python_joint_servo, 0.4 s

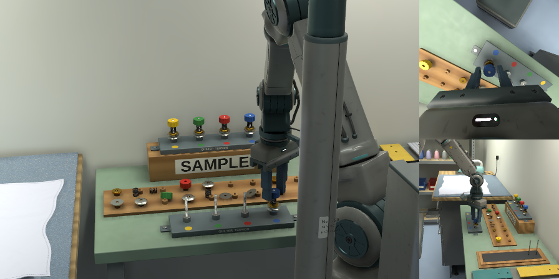R joints -33 23 -33 124 20 38 134, 460 33 71, 0 0 -100, -53 85 0, 37. Torso joints 507. Base. Camera -845 465 791, 90 -20 -40, -22 -97 -2
arm.servo_j([-0.581, 0.393, -0.579, 2.165, 0.341, 0.667, 2.344])
arm.gripper.move(0.037)
torso.move(0.507)
base.move(0.000, 0.000, 0.000)

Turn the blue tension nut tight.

arm.servo_j([-0.398, 0.360, -0.365, 2.167, 0.211, 0.642, 1.585])
